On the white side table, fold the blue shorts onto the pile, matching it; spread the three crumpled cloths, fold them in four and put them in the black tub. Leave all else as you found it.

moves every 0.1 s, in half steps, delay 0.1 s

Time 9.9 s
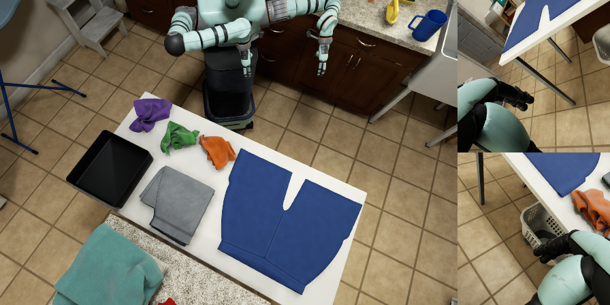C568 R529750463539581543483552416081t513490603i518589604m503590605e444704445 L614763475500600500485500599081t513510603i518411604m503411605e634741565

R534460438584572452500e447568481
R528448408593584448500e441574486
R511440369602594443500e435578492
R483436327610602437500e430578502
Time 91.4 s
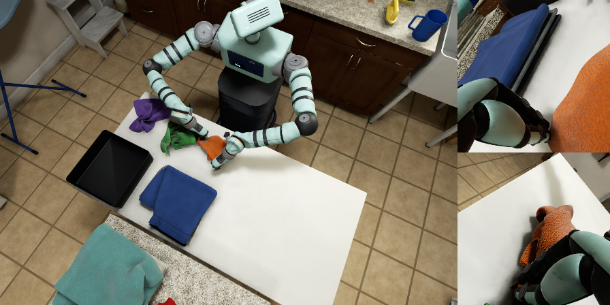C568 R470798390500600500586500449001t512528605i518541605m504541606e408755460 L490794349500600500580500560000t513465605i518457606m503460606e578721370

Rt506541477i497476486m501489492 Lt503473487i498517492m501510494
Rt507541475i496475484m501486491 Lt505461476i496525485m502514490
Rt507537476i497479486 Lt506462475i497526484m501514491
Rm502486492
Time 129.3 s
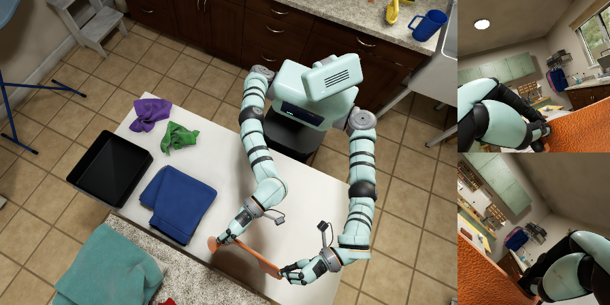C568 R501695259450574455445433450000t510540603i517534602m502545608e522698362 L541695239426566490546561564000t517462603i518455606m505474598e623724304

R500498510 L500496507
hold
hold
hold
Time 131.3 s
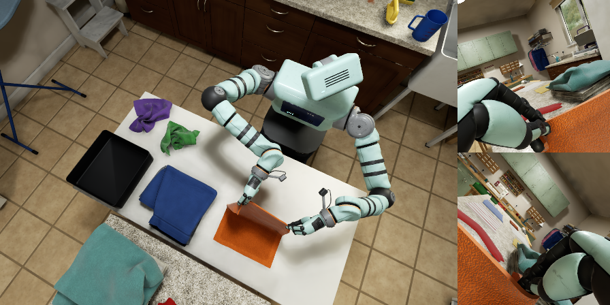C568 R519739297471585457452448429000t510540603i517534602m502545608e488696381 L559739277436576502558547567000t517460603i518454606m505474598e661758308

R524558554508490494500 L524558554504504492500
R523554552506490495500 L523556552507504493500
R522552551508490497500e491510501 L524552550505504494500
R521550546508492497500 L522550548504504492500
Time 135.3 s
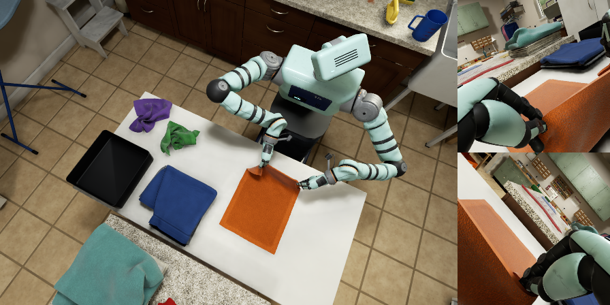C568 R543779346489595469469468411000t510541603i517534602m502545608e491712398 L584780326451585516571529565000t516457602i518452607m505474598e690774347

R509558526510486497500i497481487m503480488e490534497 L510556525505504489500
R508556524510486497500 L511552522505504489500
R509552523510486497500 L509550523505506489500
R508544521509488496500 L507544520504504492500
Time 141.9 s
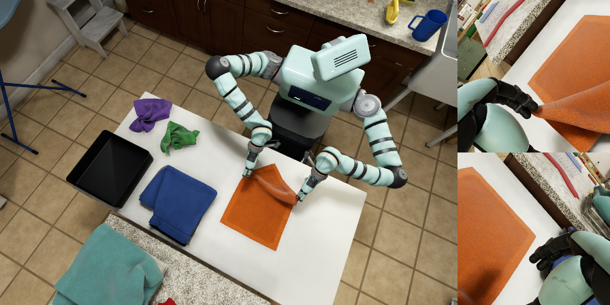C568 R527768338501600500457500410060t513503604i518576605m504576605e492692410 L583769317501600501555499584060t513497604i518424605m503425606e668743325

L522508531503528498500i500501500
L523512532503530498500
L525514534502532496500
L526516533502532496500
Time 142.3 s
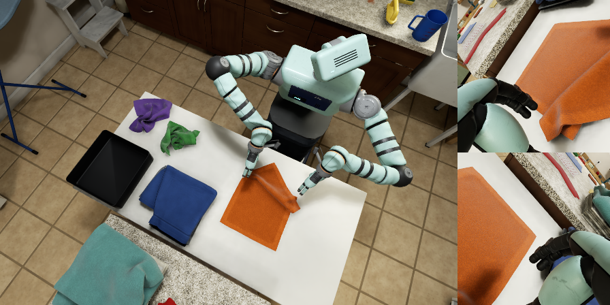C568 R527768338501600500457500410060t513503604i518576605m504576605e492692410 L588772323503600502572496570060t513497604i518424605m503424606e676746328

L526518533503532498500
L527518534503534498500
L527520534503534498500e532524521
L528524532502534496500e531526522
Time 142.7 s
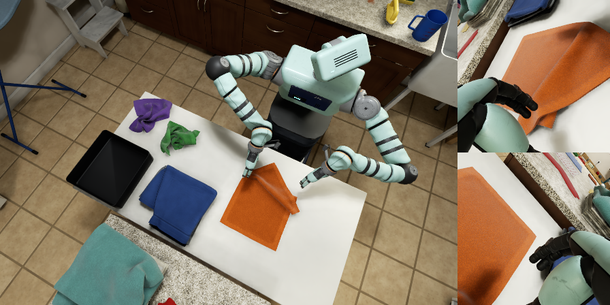C568 R527768338501600500457500410060t513503604i518576605m504576605e492692410 L594776331505600503587494549060t513497604i518424605m503424606e684750333

L528528532501534494500e527522520
L528530532501532494500e525522521
L527532530502532496500
L526534528502532496500
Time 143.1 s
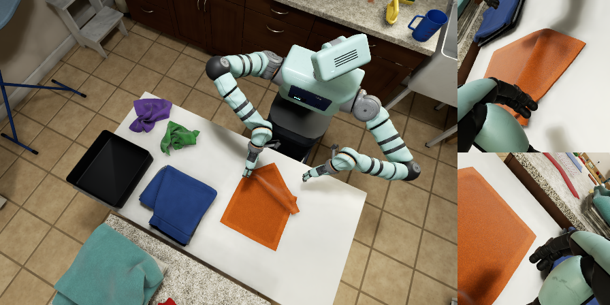C568 R527768338501600500457500410060t513503604i518576605m504576605e492692410 L600783337509600502596491526060t513497604i518424605m503424606e691755338

L524536527501530494500
L522532524501526494500
L521530522500524497500
L520528520500522497500
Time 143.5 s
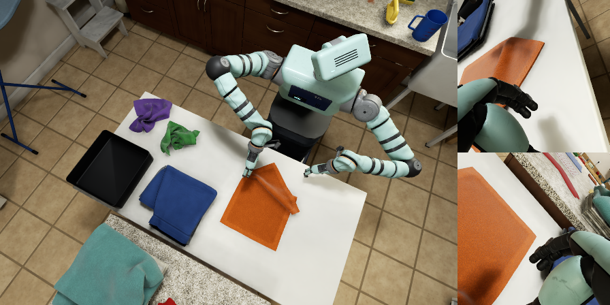C568 R527768338501600500457500410060t513503604i518576605m504576605e492692410 L606792343512599500599488502060t513497604i518424605m503424606e695758342

L516524518500518497500
L508514511500510497500
hold
hold
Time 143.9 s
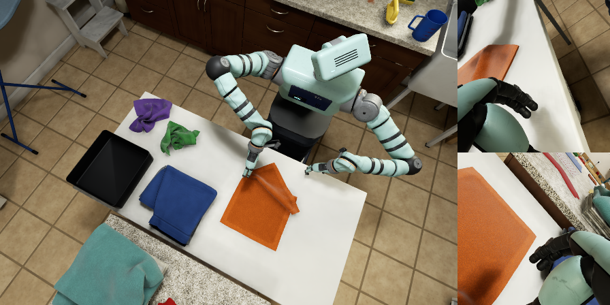C568 R527768338500600500457500410060t513503604i518576605m504576605e492692410 L608796345514599499599486493060t513497604i518424605m503424606e697760344

L500496503500500500500
B499500500
B490502500
B475504500
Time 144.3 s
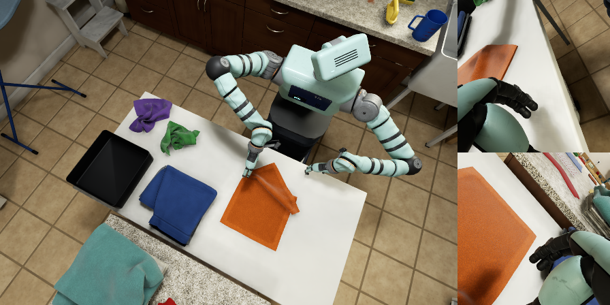C568 R528769339501600500457501410060t513503604i518576605m504576605e493692412 L609796346514599499599486493060t513497604i518424605m503424606e698760346

B463506500
B459507501
B465506501
B480503500
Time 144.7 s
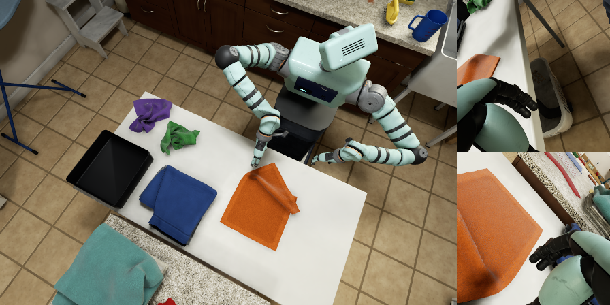C568 R539767355500600499457499410060t513503604i518576605m504576605e502692425 L620795361513599498599487494060t513497604i518424605m503424606e708759359

hold
L488504487
hold
R503492508498500501500
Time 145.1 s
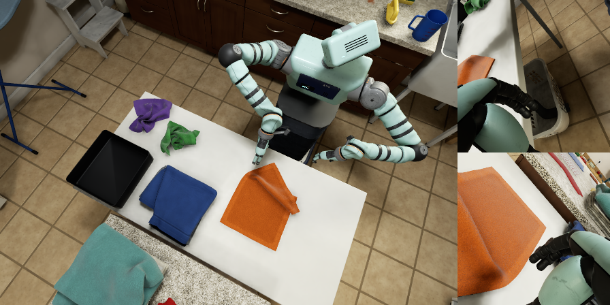C568 R537769353501600501457501410060t513503604i518576605m504576605e503693426 L618797359514599500599486493060t513497604i518424605m503424606e708760360

hold
R504492509
hold
hold
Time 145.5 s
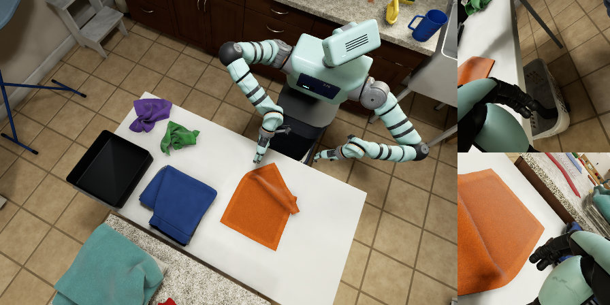C568 R539768354500600500457500410060t513503604i518576605m504576605e503692426 L620796361514599499599486494060t513497604i518424605m503424606e708760360

hold
Rt500502500m500499500 L498494501t500498500i500503500
R510498503t500507500i500494500m500494500 L493482493498502501500t500493500i500508500m500506499
R518502502500498500500t500513500i500489500m500488500 L483468480500504503500t500487500i500513500m500511499
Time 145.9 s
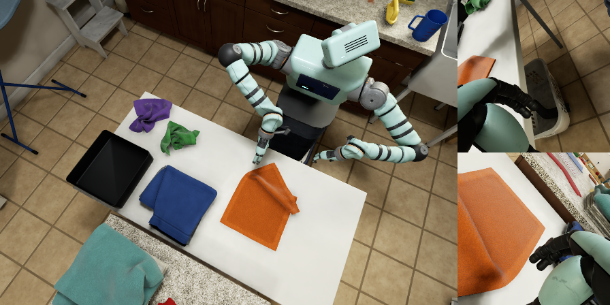C568 R540768354500600500457500410054t513506604i518573605m504573605e503692426 L618794359513599499599487492053t513493604i518429605m503427605e707759359

R522508499500496500500t500513500i500488500m500488500 L474462467501504504500t500487501i500513501m500512500
R522510496500496500500t500511500i500488500m500488500 L469458461501504504500t500489500i500505500m500512500
R523510498500496500500t500504500i500497500m500499500 L467458455500504503500t500497500i500504500m500505500
R524510500500496500500t501516497i500490498m500495499 L465462449500506503500t500497500i500503500m500505500
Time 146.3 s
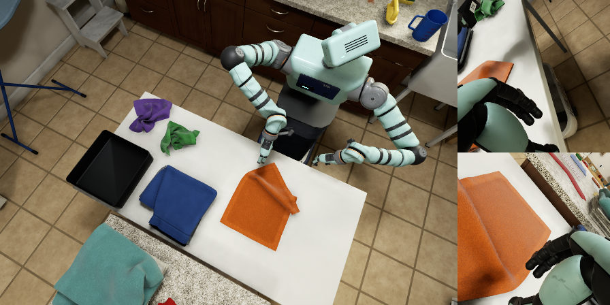C568 R544771353500600500459500409031t513518604i518561605m504561605e506693422 L612786351511599499599489490031t513482605i518438605m504439605e701756353

R526512501500496500500t500501500i500498500m500498500 L462474444501508504500t500497499i500504500m500501500
R526514501500496500500t500507499i500493499m500496500 L460484438499510506500t501484496i500511498m500505499e449518478
R523518501t501517494i499486496m500492498 L459492433499512506500t500496500i500502500m500501500
R522520499499498498500t500496501i500501501m500500501 L458498429499514506500t500502500i500498500
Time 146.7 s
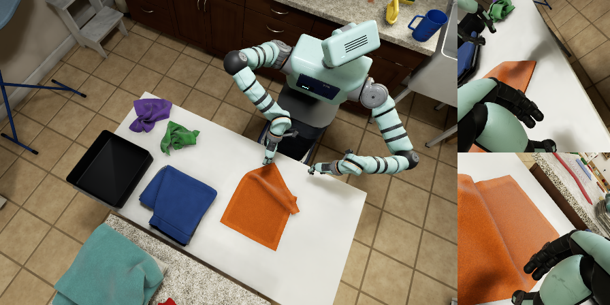C568 R549775353500600500461500408017t513527603i518554604m504558605e509694417 L603783337508600499598492482016t513473603i518446604m504442605e690758348

R521518502i500505501 L456500426499514506500t500507502i500495501
R520518503500498500500t499487503 L456500426499514506500t500505501
R518520502500498500500m500501500 L458500424499516506500
R517520503500498500500 L458502424499514506500
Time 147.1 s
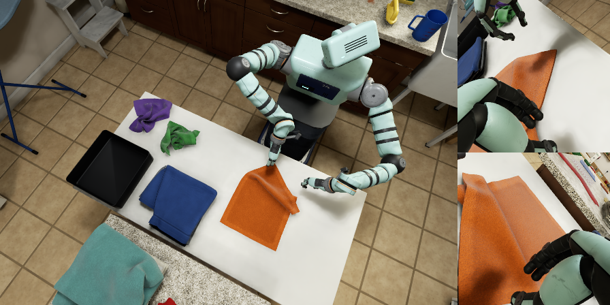C568 R554779352500600500463500407026t513520604i518558605m504559606e511697413 L594783320504600500595497470026t513480605i518441605m504441605e675758343

R514520502 L460504428498512504500
R512518503500498500500 L464504433498512504500
R511516505 L468504439498510504500
R508514504 L472504448500508503500
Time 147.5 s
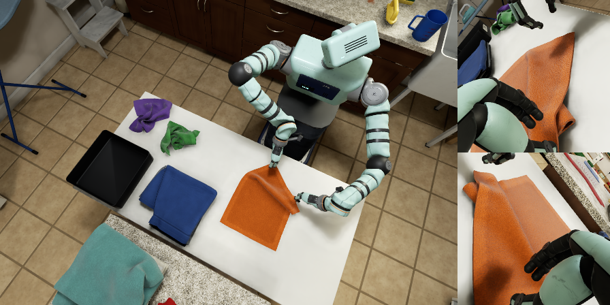C568 R557784353500600500464500407026t513520604i518559605m504559605e513700410 L585785304500600501592500461026t513480605i518441605m504441605e658755341

L484502472
R501500502
L501496502
L501496502497500500500
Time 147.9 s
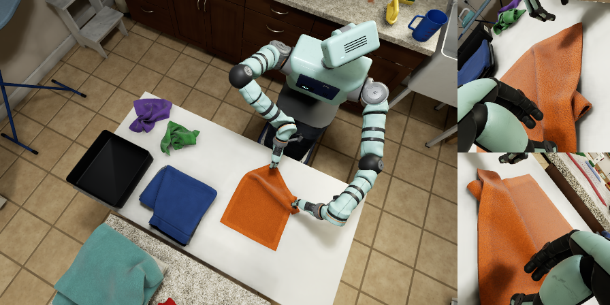C568 R557785352500600500464500407026t513520604i518559605m504559605e513700409 L583785300500600501592500460026t513480605i518441605m504441605e652753341

L501498502
hold
hold
L501496504
R501496504
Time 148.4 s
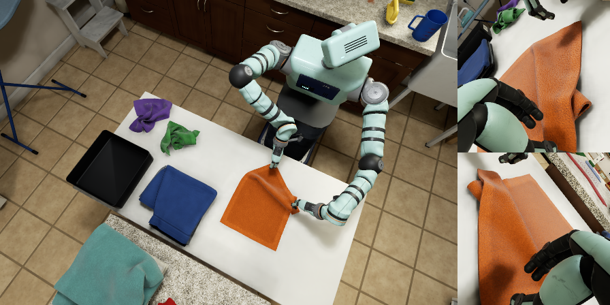C568 R557785352500600500464500407026t513520604i518559605m504559605e513700409 L583786300500600500591500460026t513480605i518441605m504441605e652753341

hold
hold
hold
R501506502 L500506503
R501516502 L500514503501500502500
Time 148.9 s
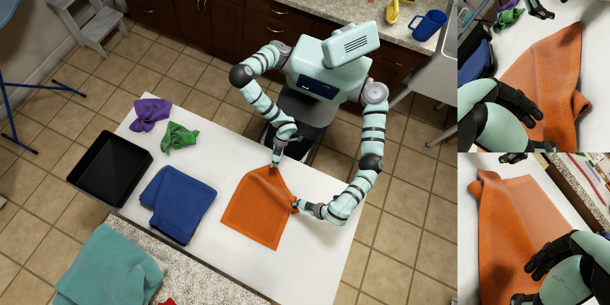C568 R557785353500600500464500407026t513520604i518559605m504559605e514701409 L583786300500600500591500460026t513480605i518441605m504441605e652753341

R501522502 L500522503
R501526502 L500526503500500503500
R501528502 L500528503
R501530502 L500528503501500502500
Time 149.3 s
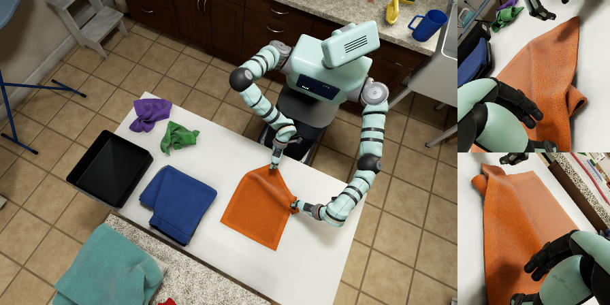C568 R558791352500600500464500407026t513520604i518559605m504559605e514705406 L583792300499600500591501459026t513480605i518441605m504441605e652757342

R501528502 L500528503501500502500
R503528500e503524488 L500528503
R503524500e505518489 L500524503
R501518502 L500518503501500502500
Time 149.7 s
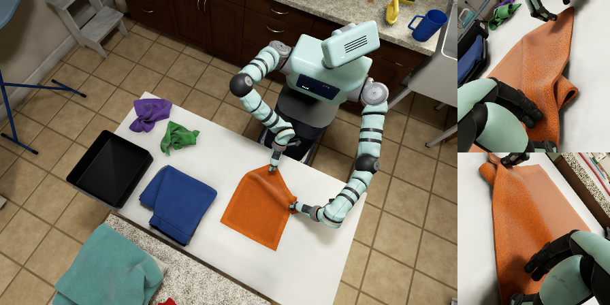C568 R558798352500600500464500407026t513520604i518559605m504559605e515710404 L583798300498600501591503459026t513480605i518441605m504441605e650759343

R500510503 L501510504
hold
Lm500498501
R500502500500498500500m499501500 L501506502499500498500
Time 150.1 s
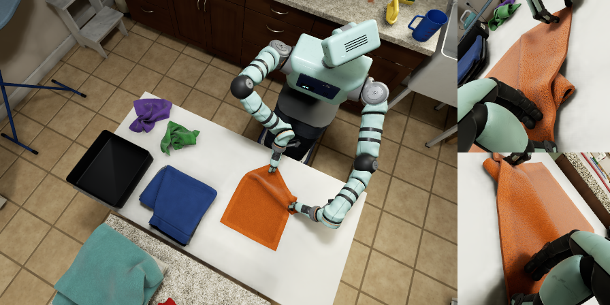C568 R558800352500600500464500407026t513520604i518559605m504559605e515711403 L582799300496600502591504459026t513480605i517442605m503442604e650760343

hold
Lm500497502
Rt500502500i500498500m500498500 Lt500496500i500501501m500500501
Rt500504500i500496500m500496500 Lt500494500i500503501m500503501
R497502500 L500506503m500504501
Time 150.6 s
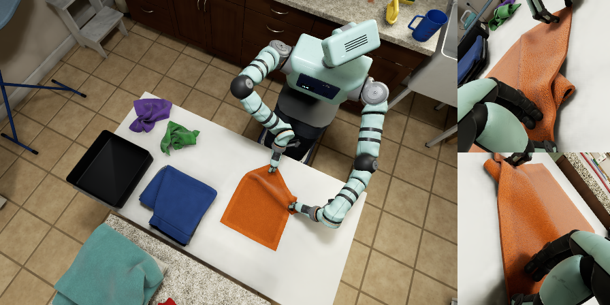C568 R558800352500600500465500406023t513521604i517557605m503557605e515711403 L582799300496600501591504459021t513477605i517443606m503444605e650760343

Rt500504500i500496500m500496500 L498508504t500495500i500505500m500504500
R499502498t500504500i500496500m500496500 L498508504t500495500i500506500m500505500
R498502497t500504500i500496500 L500508503t500495500i500506500m500505500
Rt500504500i500496500m500496500 L500508503t500495500i500505500
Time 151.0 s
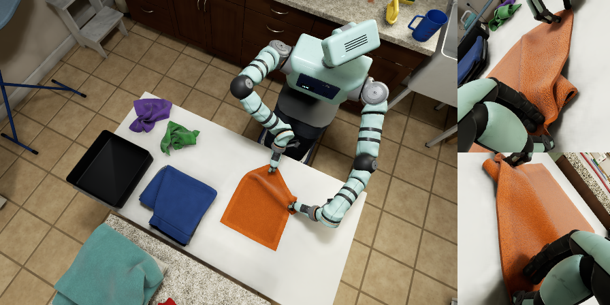C568 R558800351500600500465500406016t513524604i517553605m503552605e515711403 L581799301496600501591504459010t513472605i517448606m503449605e649760343

R499502498t500504500i500496500m500496500 L501508502t500495500i500501500m500504501
R499502498t500504500i500496500m500496501 L501508502t500495500m500505501
R499502498t500505500i500495500m500496500 L501508502t500494500m500505500
R499502498t500505500i500495500m500496500 L500508503t500494500m500501500
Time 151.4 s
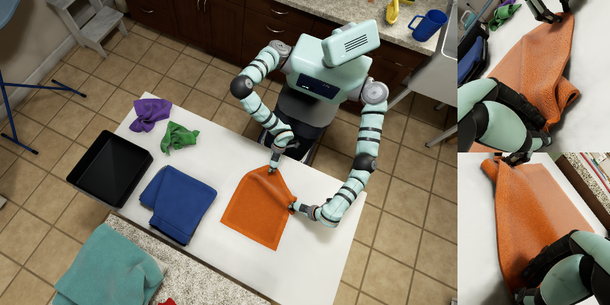C568 R558800351500600500465500406009t513527605i517549605m503549605e515711403 L580799301496600501591504459004t512468605i517450605m503452606e649760343

Rt500505500i500495500m500495500 Lt500493499
Rt500506500i500495500m500495500 Lt500492499
Rt500506500i500495500m500495500 Lt502482493i500509497m501506498
Rt500506500i500495499m500495500 Lt504470484i499518492m501511495
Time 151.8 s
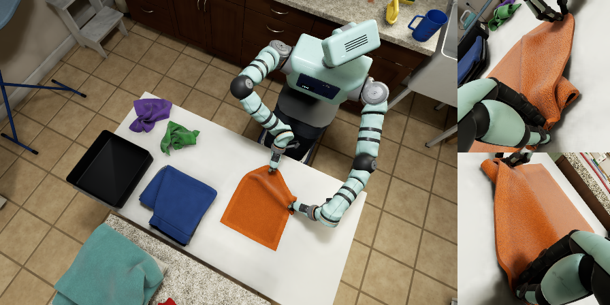C568 R558800350500600500465500406000t512532605i517544606m503544605e515711403 L580799301496600501591504459001t513465606i518450605m503452605e649760343

Rt500507499i500494498m500495500 Lt506459473i499527486m501517492
Rt500508499m500495500 Lt506459474
Rt501513496i500494498m501497498
Rt503527487i498485493m501492495
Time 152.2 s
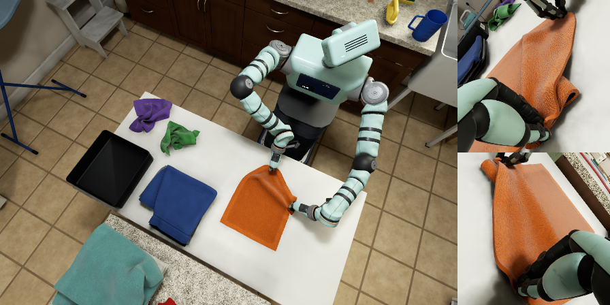C568 R558800350500600500465500406000t512534606i518541605m503540606e515711403 L580799301496600501591504459000t514463605i516451605m504464600e649760343

Rt506541476i496475485m502487491 Lt505461475m500503498
R498498501t507541475i496474484 L502500503
R497488502500498500500t507537477m502488493 L502490506499498498500
R498480504500496500500 L500478510500496500500
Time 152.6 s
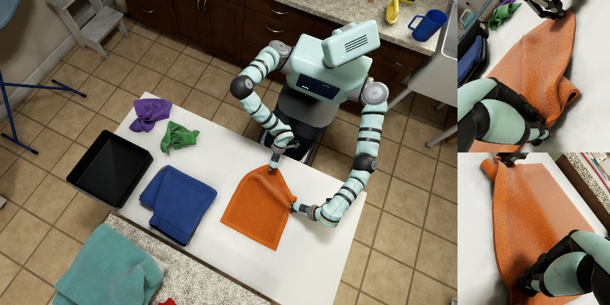C568 R557799350500600500465500406000t511543603i518537604m503538604e514711404 L580799301497600501592503460000t514462605i517451605m504466600e650760343

R497474507500496500500 L502468516500494500500
R495472511500494500500 L502464520500494500500
R494474512500494500500t507534477m502487492 L505466524500494500500
R491478511500490500500t501494502i500504502m500504501 L506470525500490500500
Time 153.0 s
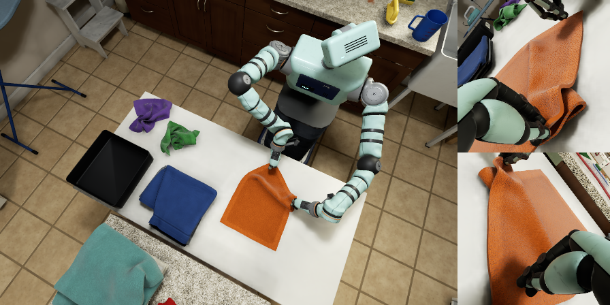C568 R556794352500600500469500405000t511544603i518538604m503538604e512707407 L581792304497600501593503464000t514462605i517451605m504466600e655760343

R488482514500484500500m500504501 L507474530500484500500
R484484519500480500500 L509478540502480499500
R480484524500476500500t501495501 L515478551502476499500
R478486528500474500500t500494500 L519480560501474502500
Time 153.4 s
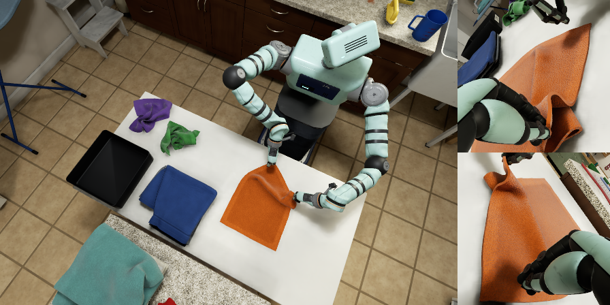C568 R553791355500600500484500401000t512542604i518542605m503540605e505705414 L583787313497600500598503479000t514462605i517451605m504466600e666761343

R476490532500474500500i500501500e465496540 L521484566501476502500e534508505
R478494531499476498500t500499498i500498499m500501500 L521490564500476500500e548512512
R480498527499476498500t500498500i501499500 L521496559501474502500
R483502525499476498500t499498500m499501501 L517504554501476502500
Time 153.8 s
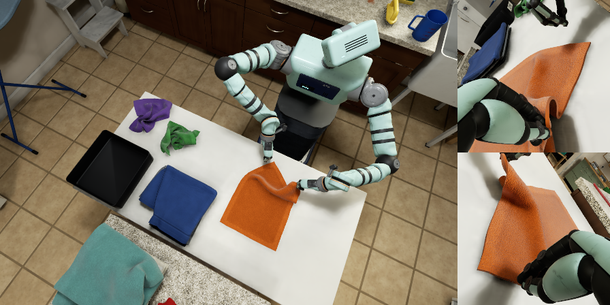C568 R548790361500600499503499400000t512541602i519541605m503540604e497705423 L587786326496600499600504498000t514462605i517451605m504466600e678763346

R485506521497478500500t499498500m499502501 L515510551501480502500
R488510521496480501500 L515518551501480502500
R490514520494480499500t499497500i500501500 L515522548501480502500
R491516519496482498500i501501500 L513524545501482502500
